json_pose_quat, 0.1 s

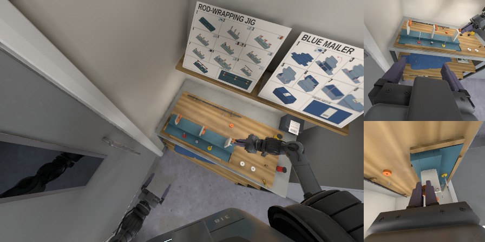R 270 -411 124, 44 45 -78, -72 70 0, 12. L 201 104 201, 60 -68 -42, -75 -66 0, 94. Base. Camera 213 -17 957, 34 -11 -93, -31 -95 0
{"right": {"position": [0.270, -0.411, 0.124], "rotation": [0.307, -0.368, 0.868, 0.129], "gripper": 0.012}, "left": {"position": [0.201, 0.104, 0.201], "rotation": [0.222, 0.767, -0.350, 0.490], "gripper": 0.094}, "base": [0.000, 0.000, 0.000]}

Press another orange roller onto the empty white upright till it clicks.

{"right": {"position": [0.276, -0.405, 0.125]}}
